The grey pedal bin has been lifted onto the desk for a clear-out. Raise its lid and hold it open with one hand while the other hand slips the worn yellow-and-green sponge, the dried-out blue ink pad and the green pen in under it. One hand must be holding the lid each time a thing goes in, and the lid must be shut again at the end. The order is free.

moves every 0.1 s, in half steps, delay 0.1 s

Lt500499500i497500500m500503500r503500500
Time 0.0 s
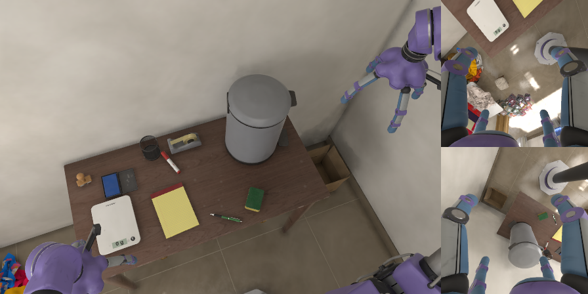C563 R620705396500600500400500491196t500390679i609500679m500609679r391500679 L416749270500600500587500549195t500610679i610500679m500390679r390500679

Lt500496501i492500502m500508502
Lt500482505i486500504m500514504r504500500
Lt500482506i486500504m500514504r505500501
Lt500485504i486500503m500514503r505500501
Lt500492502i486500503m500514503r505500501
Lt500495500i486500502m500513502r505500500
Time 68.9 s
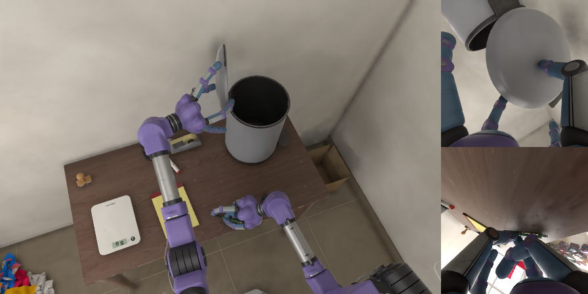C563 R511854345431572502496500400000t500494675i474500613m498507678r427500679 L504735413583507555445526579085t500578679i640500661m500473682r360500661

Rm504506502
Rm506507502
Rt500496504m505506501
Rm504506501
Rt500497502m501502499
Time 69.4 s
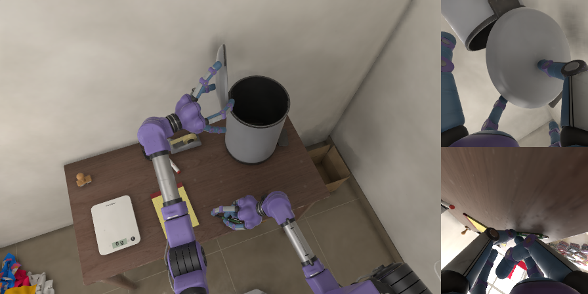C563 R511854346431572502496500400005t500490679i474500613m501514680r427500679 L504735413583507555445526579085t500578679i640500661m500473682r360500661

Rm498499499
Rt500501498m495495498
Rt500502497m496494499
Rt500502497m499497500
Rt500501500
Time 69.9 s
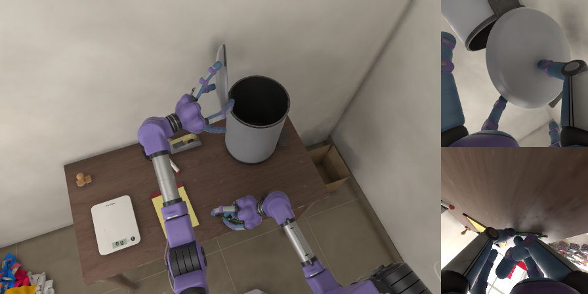C563 R511854346431573502496500400001t500490678i474500613m497511678r427500679 L504735413583507555445526579085t500578679i640500661m500473682r360500661

Rm502500500
Rt500501502m503500500
Rt500500502m504500500
Rt500499502
Rt500498501
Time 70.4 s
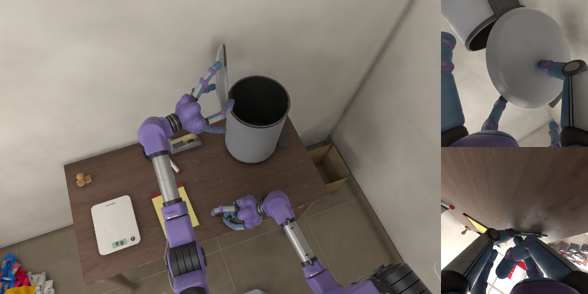C563 R511854346431572502496500400001t500491680i474500613m499512679r427500679 L504735413583507555445526579085t500578679i640500661m500473682r360500661

Rt500498499m502499500
R504502500t500498498m501499500
R512502505t500497498m499499499
R521500512t500501499
R528500517m498500499
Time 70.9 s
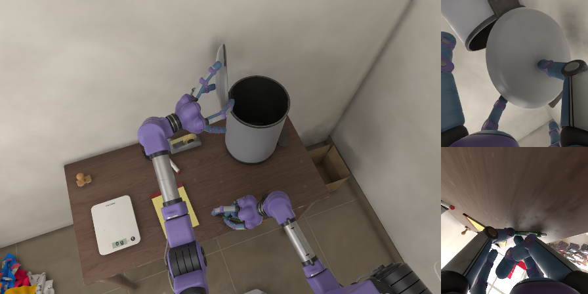C563 R512854346431573502496500400004t500487678i474500613m499511678r427500679 L504735413583507555445526579085t500578679i640500661m500473682r360500661

R519500512m499501500
R508500505
Rm501501501
R500500500 L500500500500500500500
hold
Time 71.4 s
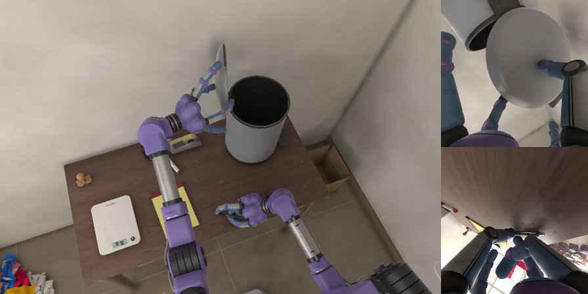C563 R516854348431572502496500400003t500490678i474500613m498512678r427500679 L504735413583507555445526579085t500578679i640500661m500473682r360500661

Rm501499500
Lt500509499
R500500500502500500500m502498500 Lt500514499
R500502500508500499500 Lt500516499
R502504500510500499500 Lt500507499
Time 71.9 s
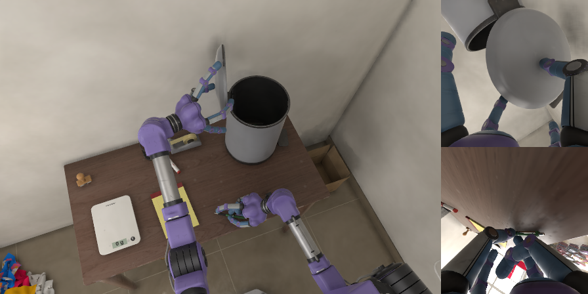C563 R516854348431572503496501400002t500490678i474500613m499511679r427500679 L504734413583507556444526579093t500588678i640500661m500476680r360500661

R508504503m502499499 Lt500495501
R513502507m502500499 Lt500490501
Rt500501501m504502499
Rt500502501m505502499 Lt500495500
Rt500503501m504502500 Lt500493500
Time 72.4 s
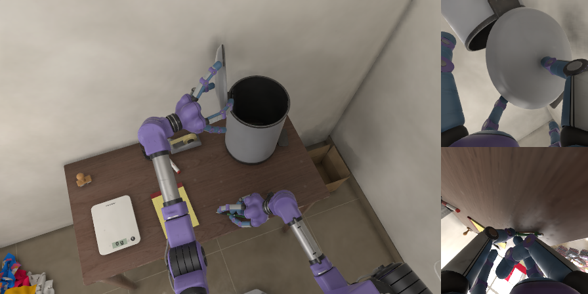C563 R517854349431572506496505400003t500490679i474500613m499512678r427500679 L504734413583507555445526579090t500585679i640500661m500476680r360500661

R504500502m502500501 L500500500t500493500
R510502505t500501499m500497500 Lt500494501
R517504510t500500498m498494499 Lt500496501
R527502515 Lt500499501
R534502520 Lt500501501
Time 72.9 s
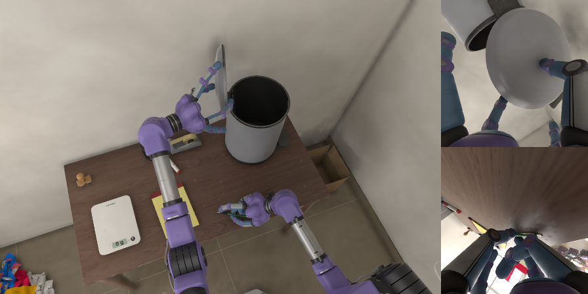C563 R520854351431572506496505400002t500490679i474500613m498512679r427500679 L504735413583507556444526579087t500582679i640500661m500475681r360500661

R536502520
R536500520
R536500520
R536502522
R534502522
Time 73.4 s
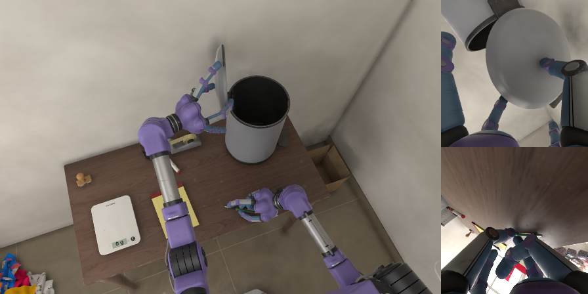C563 R529854356431573506496505400002t500490679i474500613m498511679r427500679 L504734413582507556444526579088t500583680i640500661m500475681r360500661

R534500520
R536502520t500501500m501501499
R536502520m502503500
R536502520t500502499m502504500
R536500520t500502499m503502500
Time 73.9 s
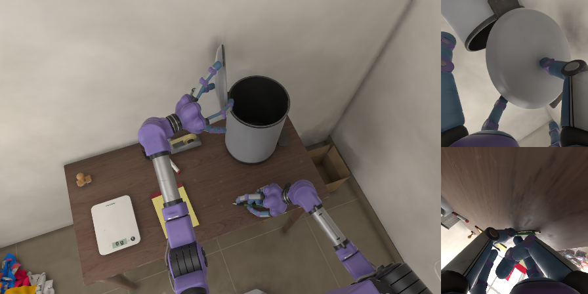C563 R539854361431572506496505400003t500490679i474500613m498513679r427500679 L504734413582507556444526579088t500583680i640500661m500475681r360500661

R536502520m502499499
R534502520m502496499
R523502512t500498500m502494499
Rt500497501m502494499
Rt500497501m501494499
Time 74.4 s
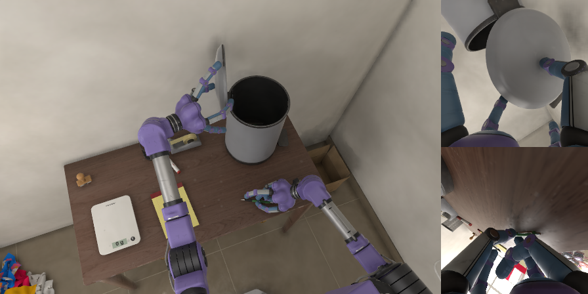C563 R546854365431572506496504400003t500490679i474500613m499512679r427500679 L504734413582507556444526579088t500583680i640500661m500475681r360500661

R500500500t500495501m501500499 L500500500500500500500
Rt500493499m501506501
Rt500493499m502506501 Lt500499499
Rt500492500m500506501 Lt500498497
Rt500492499m500506500 Lt500499497
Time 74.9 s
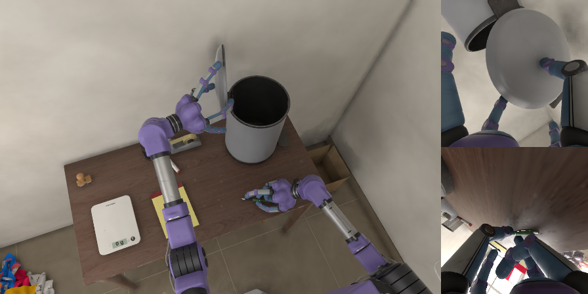C563 R546854365431573506496505400013t500481679i474500613m499514679r427500679 L504734413582508557444526578088t500583679i640500661m500475681r360500661

Rt500492500m500506501 Lt500500498
Rt500495500m500506500 Lt500502500
Rm500506500 Lt500501502
Rm500506500 Lt500500502
Rm500506500
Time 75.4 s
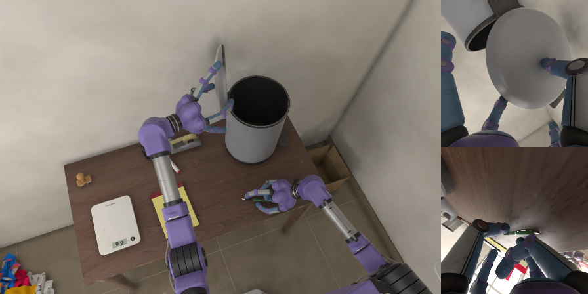C563 R546854365431573506496505400030t500472679i474500613m499522678r427500679 L504734413582507556444526579088t500584678i640500661m500476680r360500661

Rm500505501 Lt500498501
Rm500503501
Rm500502501
Rm501503501 Lt500500501
R500496500 Lt500501500
R498480500499500494500m502504502 Lt500502500
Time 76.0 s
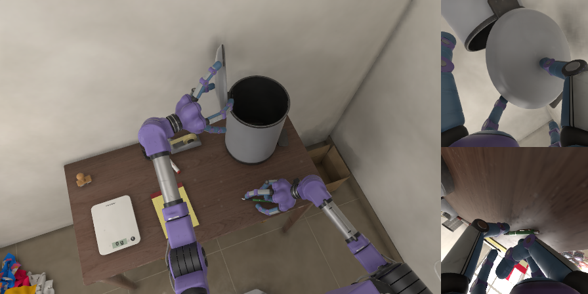C563 R546854365431573506496505400036t500472679i474500613m499527679r427500679 L504734413582508557444526579088t500583680i640500661m500475681r360500661

R496470500497500488500m501501501
R494474501496502476500m500499499
R492484501495502465500t500501500 Lt500497499
R490488501496502461500 Lt500495498
R490490501496504459500 Lt500495498
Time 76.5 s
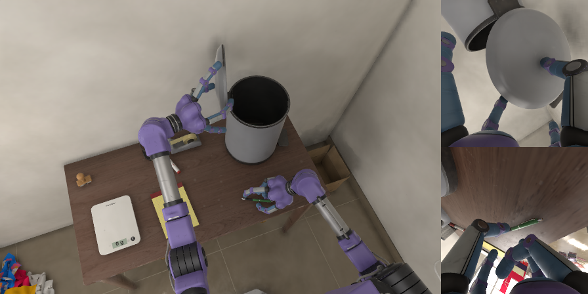C563 R546849365449586505496503400035t500473679i474500613m500527679r427500679 L504734413582508556444526579087t500582678i640500661m500476680r360500661

R490490501496504459500
R488490501494502459500 Lt500500501
R488490501494502457500 Lt500500502
R488490501494504457500
R488490499494504457500
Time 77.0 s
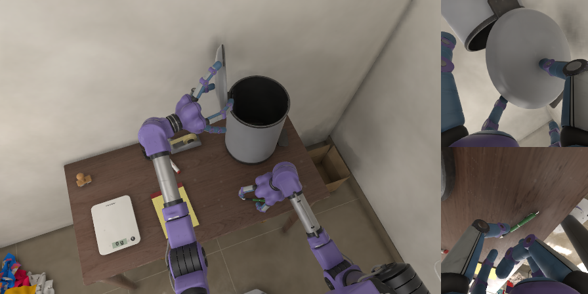C563 R544847365483599502492501400035t500473679i474500613m500527679r426500679 L504734413582508556444526579086t500581679i640500661m500475681r360500661

R490492499496502463500
R492494499498500478500 Lt500502500
Lt500504499
Lt500506499
Lt500506499
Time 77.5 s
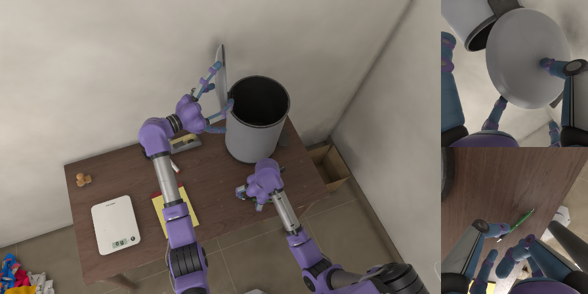C563 R544846365500600500491500400035t500473679i474500613m500527679r426500679 L504734413582508556444526579089t500585678i640500661m500476680r360500661

Lt500501500
Rt500493503i505500514m500507503r493500501 Lt500497501
Rt500470508i541500557m500529507r473500500 Lt500495501
Rt500448508i614500569m500558506r454500495
Rt500436499i647500535m500567498r443500482 Lt500497500
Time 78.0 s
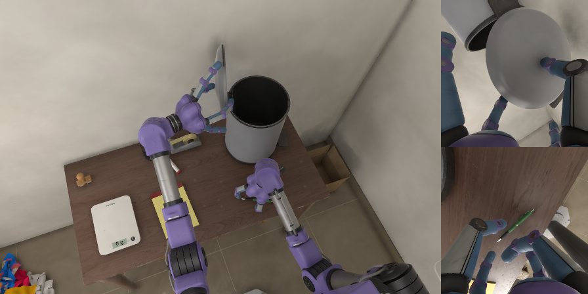C563 R544846365500600500492500400094t500442687i514500671m500556686r399500680 L504734413582508556444526579089t500584679i640500661m500476680r360500661

Rt500454494i628500490m500554492r456500478 Lt500496500
Rt500470492i570500473r476500484
Rr489500491 Lt500498500
Ri510500491 Lt500500501
Rt500498499i510500491 Lt500502501
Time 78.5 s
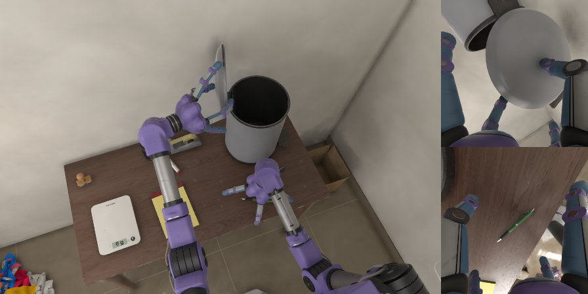C563 R544846365500600500492500400196t500390679i638500665m500609679r354500658 L504734413582508556444526579087t500582679i640500661m500475681r360500661

Rt500503499i508500493m500497500 Lt500503501
Rt500513499m500487500 Lt500503500
R500502500t500512500
Rt500510500m500489500 Lt500500499
Rt500506500m500488500 Lt500498499
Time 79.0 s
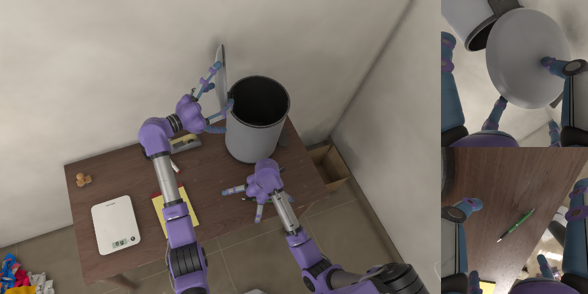C563 R544846365500600500492500400173t500403679i642500661m500596679r354500658 L504734413582508556444526579091t500586679i640500661m500476680r360500661

Rt500505500m500488500 Lt500496499
Rt500505500m500488500 Lt500497500
Rt500507500m500488500 Lt500497500
Rt500508500m500488500 Lt500498501
Rt500508500m500488500
